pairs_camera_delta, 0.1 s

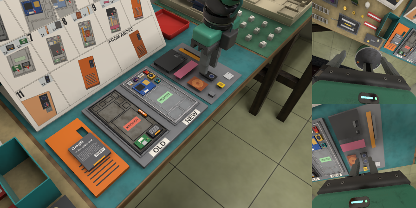R 131 -97 636, -1 65 76, 72 -52 45, 27. L -196 112 208, -1 64 76, 49 -66 56, 110. Camera 467, 1 -64 -77

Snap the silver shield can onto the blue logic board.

R: position x=+41 y=+5 z=+6 rotation rx=-0.1 ry=+0.7 rz=+0.7 | L: rotation rx=+0.0 ry=-0.1 rz=+0.1
